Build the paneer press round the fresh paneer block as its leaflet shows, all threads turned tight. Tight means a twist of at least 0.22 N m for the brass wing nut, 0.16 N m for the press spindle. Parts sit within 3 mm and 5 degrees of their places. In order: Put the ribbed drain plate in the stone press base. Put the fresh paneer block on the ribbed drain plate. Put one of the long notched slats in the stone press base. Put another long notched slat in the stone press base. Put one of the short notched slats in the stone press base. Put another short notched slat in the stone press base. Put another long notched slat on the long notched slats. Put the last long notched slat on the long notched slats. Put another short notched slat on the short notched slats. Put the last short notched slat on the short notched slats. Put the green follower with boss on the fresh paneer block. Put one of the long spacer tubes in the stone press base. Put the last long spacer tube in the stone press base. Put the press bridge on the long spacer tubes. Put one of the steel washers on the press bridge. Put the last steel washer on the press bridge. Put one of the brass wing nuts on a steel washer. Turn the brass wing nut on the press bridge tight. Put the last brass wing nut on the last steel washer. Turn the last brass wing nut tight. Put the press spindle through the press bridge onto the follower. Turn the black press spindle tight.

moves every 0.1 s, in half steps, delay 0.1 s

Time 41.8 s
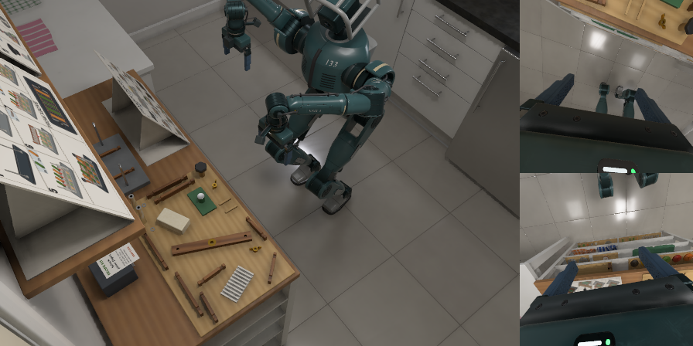C554 R479785590500600501565501424110e475744663 L513793485499600499435500576110e585751501

hold
R500496500 L500496500
R500486500e500486500 L500486500e500486500
R500474500e500472500 L500474500e500472500
R500462500e500460500 L500462500e500460500
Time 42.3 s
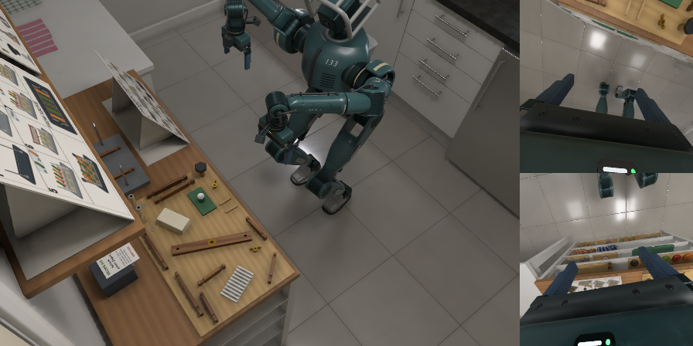C554 R479782590500600501565500424110e475741663 L513790485499600499435500576110e585748502

R500452500e500456500 L500452500e499456501
R500444500e501454499 L500444500e497454503
R500450500e501456499 L500448500e499456501
R500456500e500458500 L500456500e500458500
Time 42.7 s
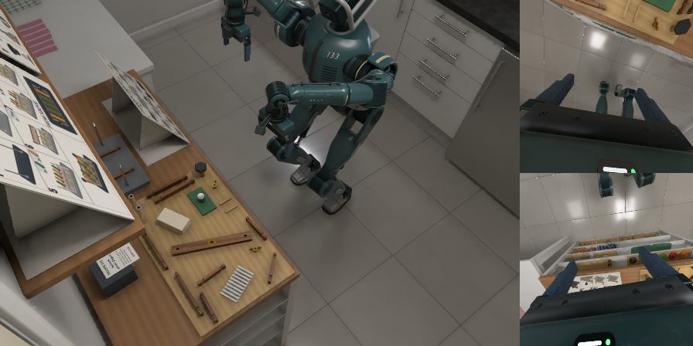C554 R479772590500600501565501424110e475732663 L513779485499600499435500576110e585738502

R500458500e500458500 L500460500e500458500
R500462500e500458500 L500462500e500458500
R500460500e500458500 L500460500e500458500
R500458500e500458500 L500458500e500458500
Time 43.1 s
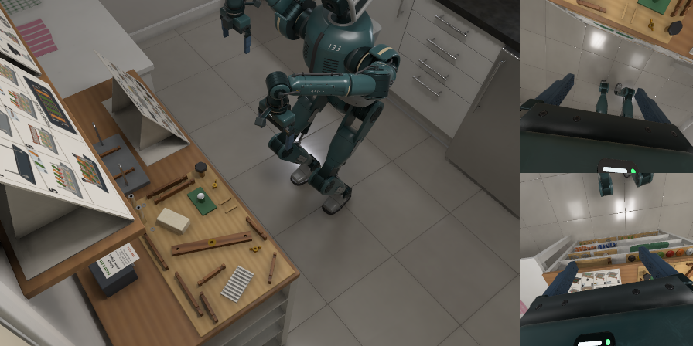C554 R479763590500600501565501424110e475723663 L513771485499600499435500576110e585730502

R500458500e500458500 L500458500e500458500
R500458500e500458500 L500458500e500458500
R500458500e500458500 L500458500e500458500
R500458500e500458500 L500458500e500458500
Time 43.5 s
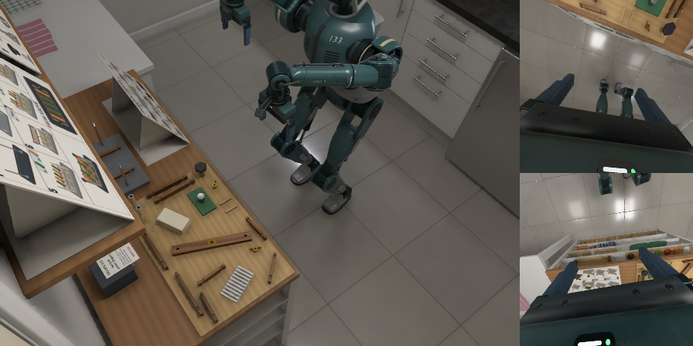C554 R479754590500600501565501424110e475714663 L513762485499600499435500576110e585721502

R500460500e500458500 L500460500e501458499
R500464500e499460501 L500464500e503460497
R500476500e497466503 L500476500e503466497
R500490500e499482501 L500488500e503480497
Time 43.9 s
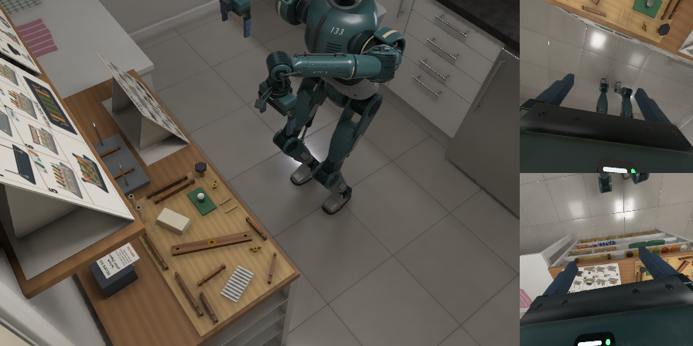C554 R479747590500600501565500424110e475706663 L513754485499600499435500576110e585713502

L500498500
hold
hold
hold
R500498500 B501500501
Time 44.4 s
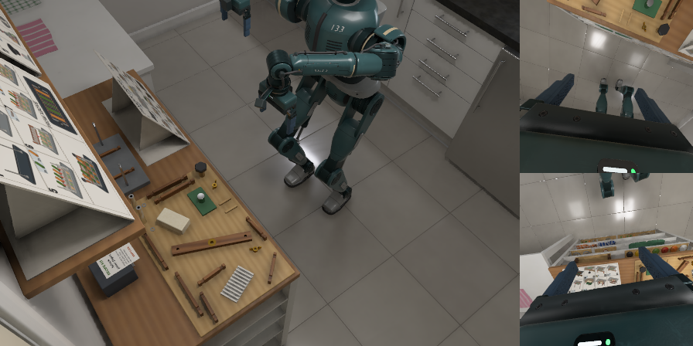C554 R479747590500600501565501424110e475706663 L513754485499600499435500576110e585712501

B503499507
B507498515
B511497524
B515496532
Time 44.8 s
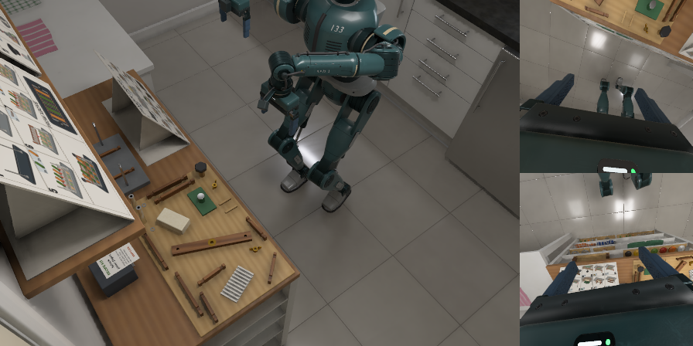C554 R478747585500600501568500427110e471706658 L515754482499600499432500573110e587712501

B519494541
B522493548
B526493555
B529493561
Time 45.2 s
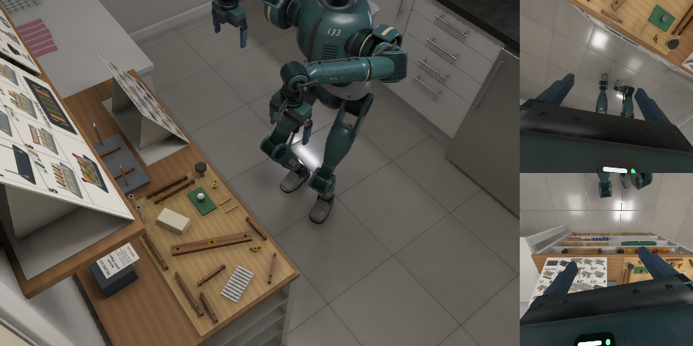C554 R474747567500600501577500437110e457706639 L525754470499600499423500563110e594712498

B532492568
B534492573
B536491577
B538491580
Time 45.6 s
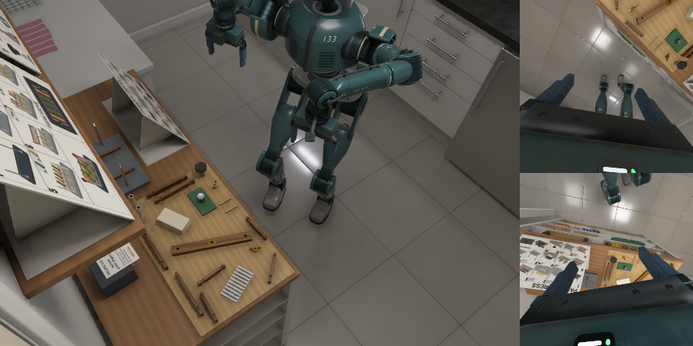C554 R473747539500600501589501454110e442706605 L543754455499600499411500546110e605712497

B539491583
B540491585
B540491587
B540491587
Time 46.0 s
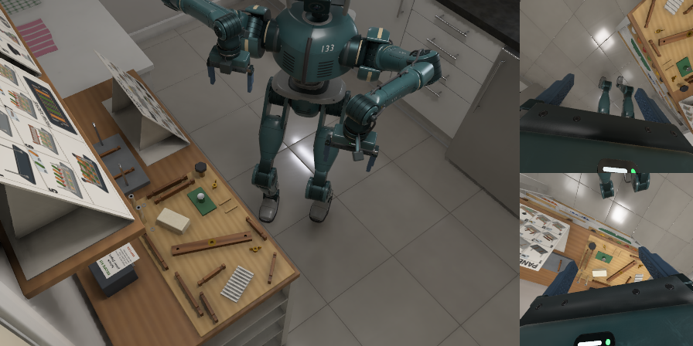C554 R480747507500600501597501477110e434706563 L569754442500600499403500523110e618712498

B540491586
B539490583
B538490581
B536491578
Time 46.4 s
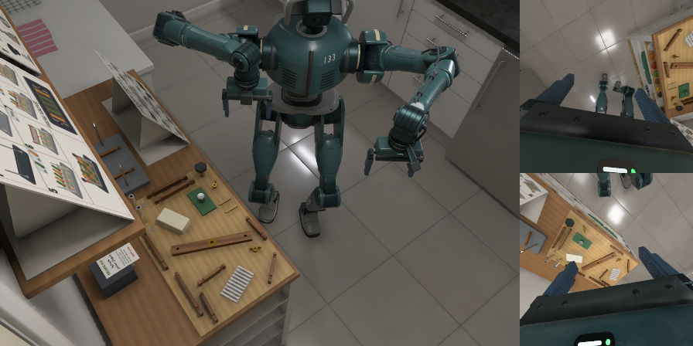C554 R494747477499600501600501501110e436706521 L596754436500600499400500499110e630712502

B535492574
B532492568
B529493562
B526493556
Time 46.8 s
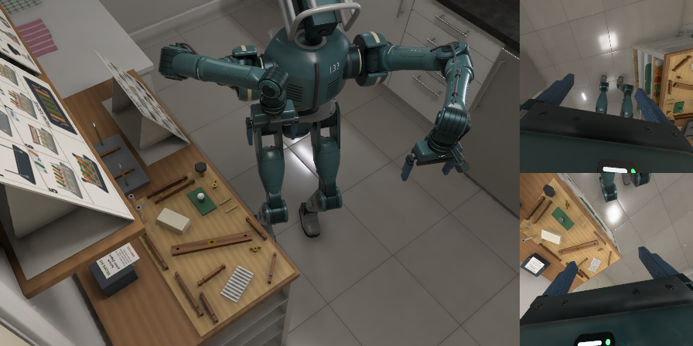C554 R512747456499600501598501521110e445706487 L619754436500600499402500479110e640712507

B523494550
B520494542
B516495534
B512496526
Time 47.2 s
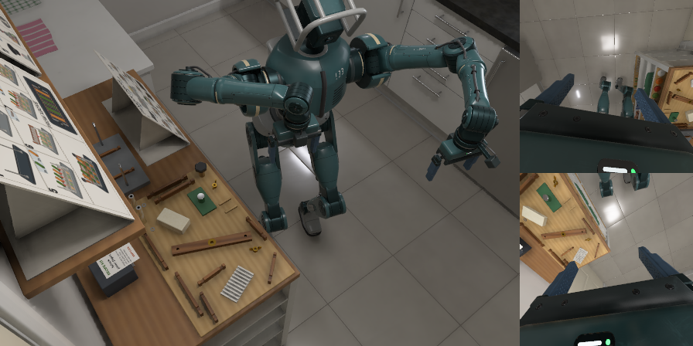C554 R524747444499600501594501534110e455706467 L634754438500600499406500466110e645712511

B508498517
B504499508
hold
hold
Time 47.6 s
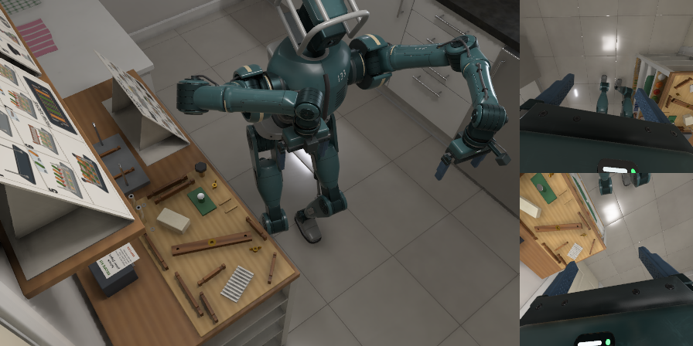C554 R528747441499600500593501537110e457706462 L638754439500600499407500463110e646712513

hold
hold
hold
hold
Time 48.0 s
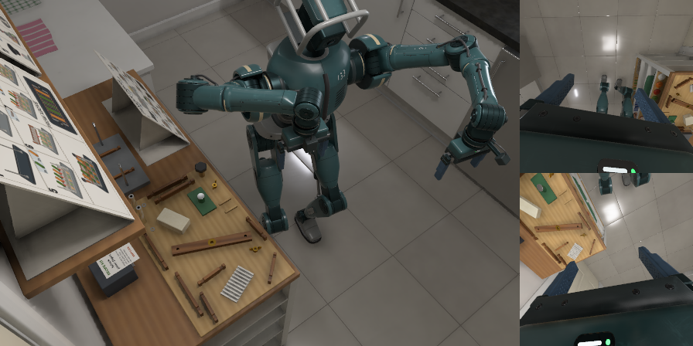C554 R528747442499600500593501537110e457706462 L637754439500600499407500463110e646712513

R503500504
R506500505503498499500
R512498508504496497500
R514498511504496495500e505508489
R516496517507496495500e505512485
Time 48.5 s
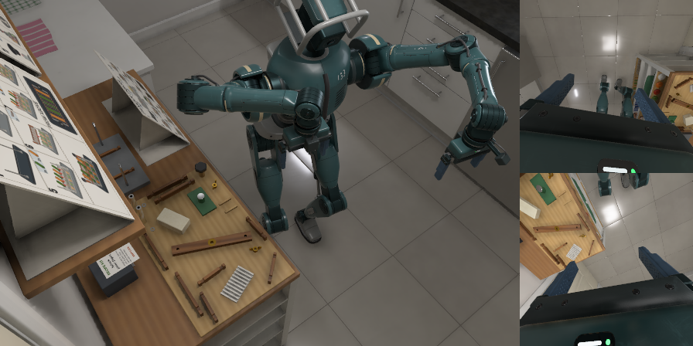C554 R529746443500600502592499538110e458706461 L637754439500600499407500463110e646712513

R519496520510494494500e508512484
R523494522510492494500e510512485
R527494527511492492500e511514483
R527492531512492490500e511518481
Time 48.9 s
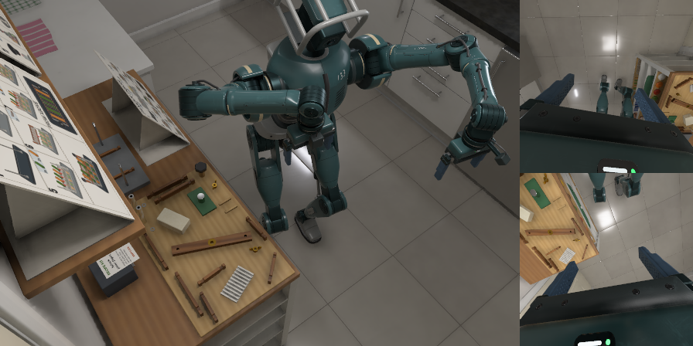C554 R534745447505600508590492542110e460709458 L637754439500600499407500463110e646712513

R528490534514490489500e511520477
R527486535517490488500e514522476
R527484540520488487500e514524476
R526480542520488485500e515530474
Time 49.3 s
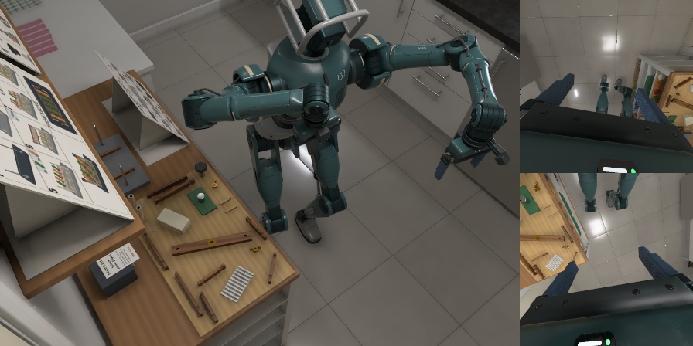C554 R539743454512597519586480547110e463713453 L637754439500600499407500464110e646712513

R523476544520486485500e516532472
R520472545523486485500e516536472
R516468545526486484500e516540472
R510464543528486483500e515542474
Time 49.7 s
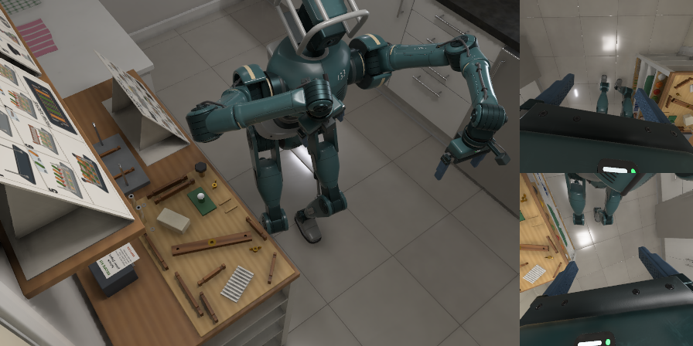C554 R544738464519591536578464550110e466720447 L637754439500600499407500463110e646712513

R504458542529486481500e513548473
R497454538530484479500e513554473
R488450534533484478500e514554476
R480448528533484478500e510558478
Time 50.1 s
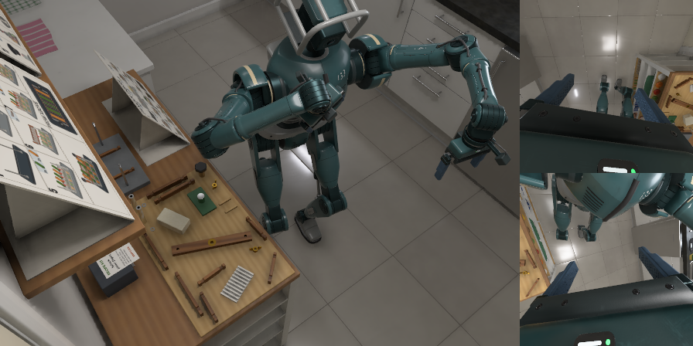C554 R544729472526578556566443548110e469731442 L637754439500600499407500463110e646712513

R470444521534484476500e512562479
R460444514536484475500e511562483
R450446507536482475500e510570485
R438448503535480473500e515570487
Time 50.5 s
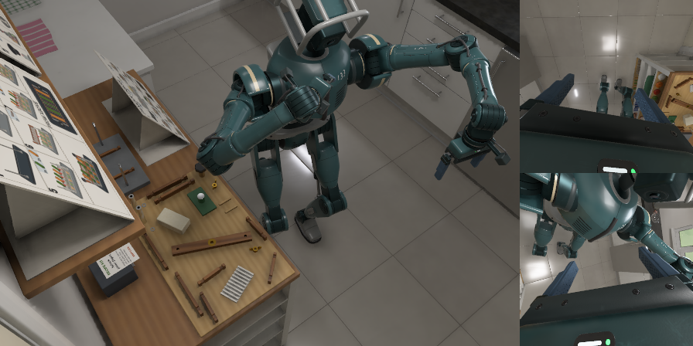C554 R537717476531557576550422538110e471744438 L637754439500600499407500463110e646712513

R425450504533472469500e516570490
R408458506526460464500e527568491 Le499498502
R390468507522448455500e537566493
R377484502518442449500e546572496
